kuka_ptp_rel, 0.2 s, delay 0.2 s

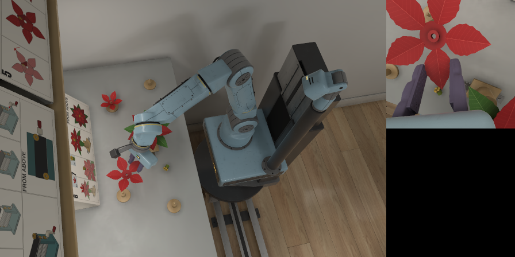R joints 0 11 19 101 -10 51 150, 537 163 131, 36 23 -91, 54 -84 0, 33. Torso joints 346. Camera 517 626 1337, -16 -41 -90, -97 22 8

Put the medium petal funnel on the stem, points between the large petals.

PTP_REL {A1 2.58, A2 -5.04, A3 -1.98, A4 2.96, A5 1.56, A6 2.59, A7 -2.93}
GRIP(22.8)
